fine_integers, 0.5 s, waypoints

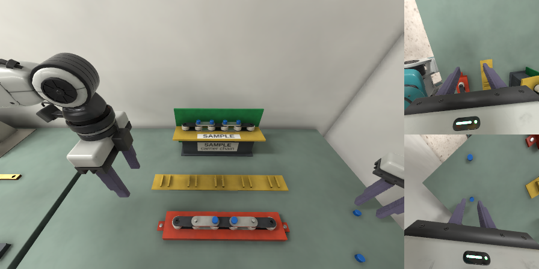R 373 -441 58, 0 0 -100, 64 77 0, 36. L 341 220 143, 0 0 -100, 99 11 0, 70. Base. Camera 153 9 488, 73 8 -68, 11 -99 0
37345,-44128,5753,10636,29535,-8,3605,34088,21965,14264,20995,23369,33,7000,0,0,0

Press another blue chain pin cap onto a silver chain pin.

37538,-44132,1444,10639,29529,-10,3605,34085,21965,14259,20995,23368,31,7000,5,-1,-1
